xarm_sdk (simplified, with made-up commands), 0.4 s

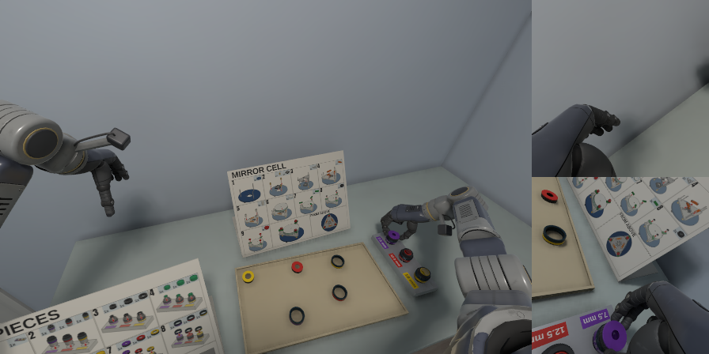R 496 -567 63, 0 1 -100, 75 66 1, 30, tips 15 22 124, 24 68 126, 6 67 125, -10 40 64, -21 39 57. L 568 209 365, 0 0 -100, -100 0 0, 96, tips 15 12 123, 21 -106 124, 4 -106 125, -13 -107 122, -28 -104 102. Base. Camera 118 -22 716, 75 -19 -63, -24 -97 0
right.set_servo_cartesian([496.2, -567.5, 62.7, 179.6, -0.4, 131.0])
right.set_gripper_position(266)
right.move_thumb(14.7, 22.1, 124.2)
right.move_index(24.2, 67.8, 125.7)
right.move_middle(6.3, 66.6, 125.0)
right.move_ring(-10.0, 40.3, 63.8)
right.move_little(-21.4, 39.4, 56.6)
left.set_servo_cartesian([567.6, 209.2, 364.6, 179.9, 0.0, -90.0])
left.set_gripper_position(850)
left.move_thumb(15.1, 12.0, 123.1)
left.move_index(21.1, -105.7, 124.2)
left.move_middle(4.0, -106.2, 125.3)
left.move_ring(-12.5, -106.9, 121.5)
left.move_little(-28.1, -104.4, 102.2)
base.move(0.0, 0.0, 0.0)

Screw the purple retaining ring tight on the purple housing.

right.set_servo_cartesian([496.3, -567.3, 60.2, 180.0, -0.2, 117.4])
right.set_gripper_position(131)
right.move_thumb(16.0, 38.1, 120.8)
right.move_index(22.3, 56.9, 123.2)
right.move_middle(6.4, 60.5, 123.0)
right.move_ring(-9.9, 40.3, 59.2)
right.move_little(-20.9, 39.9, 53.4)
left.set_servo_cartesian([567.6, 209.7, 364.5, 179.9, 0.0, -90.0])
base.move(-0.1, 0.0, 0.0)
